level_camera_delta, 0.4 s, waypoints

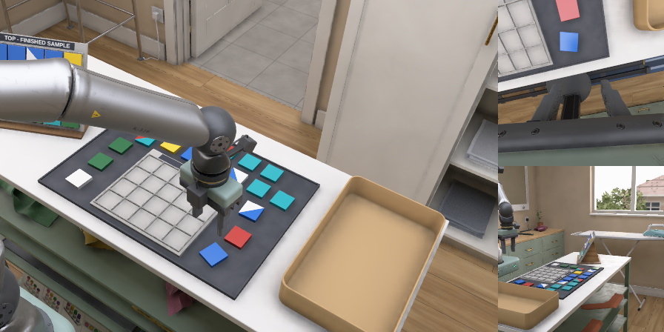R -22 762 623, 0 100 0, 76 0 -65, 54. Base. Camera 1818, 5 70 71, 100 -7 0

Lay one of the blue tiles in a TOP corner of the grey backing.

R508641548500518500500 B500500500
